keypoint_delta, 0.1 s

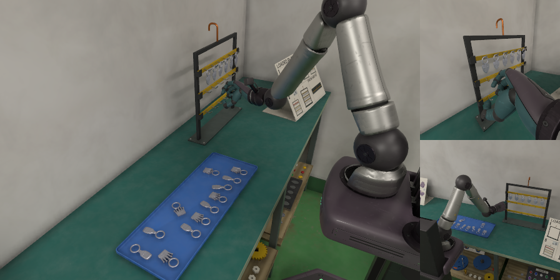R 39 476 1049, -79 58 22, -4 -40 92, 22, tips 16 21 107, 16 72 108, 7 44 74, -10 40 66, -21 39 59. Base. Camera 1496, -1 54 84, 100 1 0

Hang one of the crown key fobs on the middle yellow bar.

R503519469531530483506525465t500500500i500500500m500500500r500500500l500500500 B500500500
